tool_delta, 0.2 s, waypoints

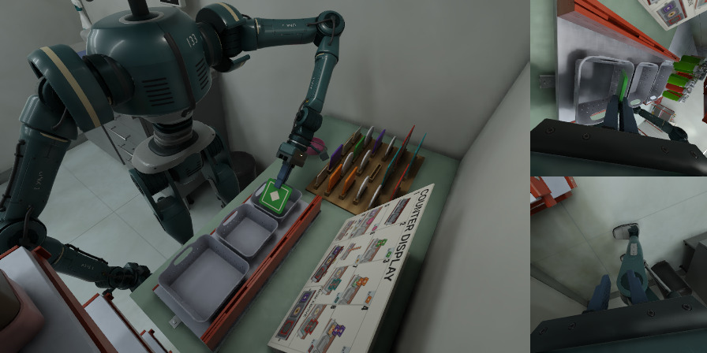R -446 944 404, 23 91 34, -71 -8 69, 30. L 24 574 532, -43 71 -56, -44 -71 -56, 5. Base. Camera 1509, -2 71 70, 100 3 0

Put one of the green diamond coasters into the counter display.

R500500500 L498485516501500500495 B500500500
